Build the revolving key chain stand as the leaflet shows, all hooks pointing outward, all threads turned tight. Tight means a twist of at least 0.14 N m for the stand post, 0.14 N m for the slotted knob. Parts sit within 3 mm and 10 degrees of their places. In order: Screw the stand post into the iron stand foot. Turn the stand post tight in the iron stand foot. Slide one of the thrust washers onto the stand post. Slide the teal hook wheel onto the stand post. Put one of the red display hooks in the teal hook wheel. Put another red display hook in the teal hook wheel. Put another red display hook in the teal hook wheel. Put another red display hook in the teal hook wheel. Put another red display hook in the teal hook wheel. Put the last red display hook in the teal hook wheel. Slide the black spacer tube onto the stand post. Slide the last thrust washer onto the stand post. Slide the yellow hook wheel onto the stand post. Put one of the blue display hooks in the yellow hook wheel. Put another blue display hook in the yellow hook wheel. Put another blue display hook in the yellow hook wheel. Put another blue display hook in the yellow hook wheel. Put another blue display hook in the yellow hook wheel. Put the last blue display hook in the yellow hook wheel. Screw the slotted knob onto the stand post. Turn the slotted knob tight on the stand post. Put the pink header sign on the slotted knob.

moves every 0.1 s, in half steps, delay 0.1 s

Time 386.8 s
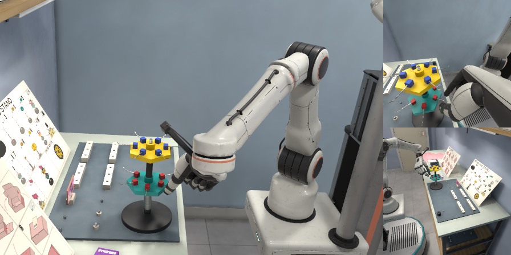C523 R503639484453584526545498589009t521545676i522589678m509562606r486557594l470555584e582557512

R507498516498480502500
R507498514498482500500
R507498514500482500500
R505498516500480500500
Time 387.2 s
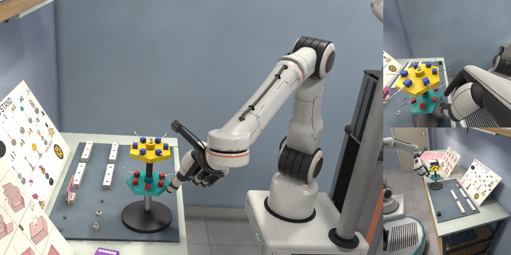C523 R504639486450584519534499594009t521545676i522589678m509562606r486557594l470555584e588554519

R505498518500480500500
R505498518500480500500
R505498516500482500500
R503498516500482500500
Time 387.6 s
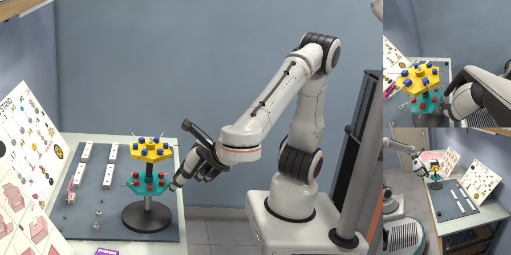C523 R505639489447584511519499598009t521545676i522589678m509562606r486557594l470555584e594552527

R501498516500482500500
R501498518500480500500
R501498518500480500500
R501498516500482500500
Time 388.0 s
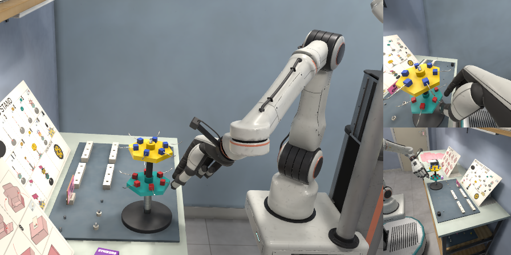C523 R505638492446584502502499600009t521545676i522589678m509562606r486557594l470555584e599552534

R501500514500486500500
R501500514500486500500
R499500514500486500500
R499498514500484500500
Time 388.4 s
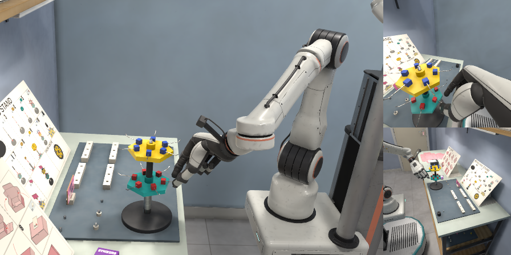C523 R505639494446584497492499600009t521545676i522589678m509562606r486557594l470555584e604552541

R501498514500486500500
R505498510500492502500
R512498505
R522500499500504500500
